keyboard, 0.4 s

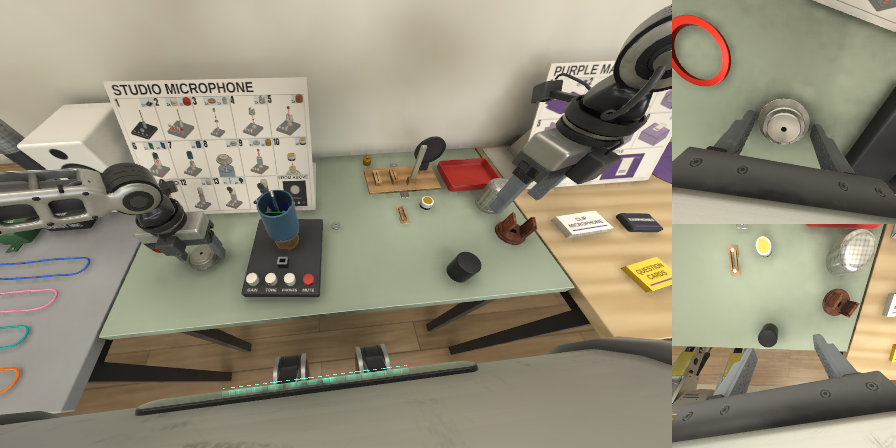R 308 284 252, 0 100 0, 93 0 36, 76. L -304 453 235, 0 100 0, 99 0 10, 75. Base. Head -6 55. Camera 475, 0 82 57, 100 0 0

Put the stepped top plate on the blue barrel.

L> x34
